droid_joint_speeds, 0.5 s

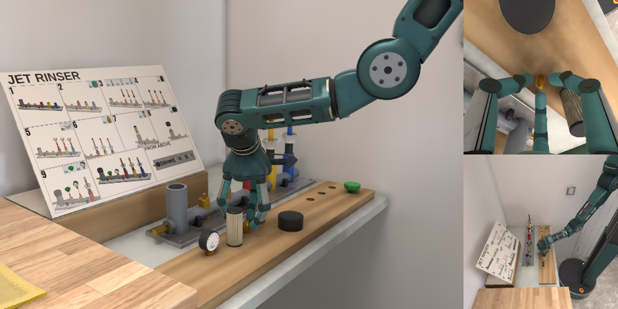R joints -42 23 56 -40 -84 -80, 432 226 29, 0 0 -100, -62 78 0, 28, tips 0 -23 153, 19 11 152, -19 11 152. Torso joints 830. Base. Camera -284 673 382, 84 -48 -25, -50 -87 0

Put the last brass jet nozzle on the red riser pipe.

[0.00, 0.03, -0.12, -0.01, 0.07, 0.06, 0.81, 0.000, 0.000, 0.000, 0.000, 0.000, 0.000, 0.000, 0.000, 0.000, 0.000, 0.000, 0.000, 0.000]
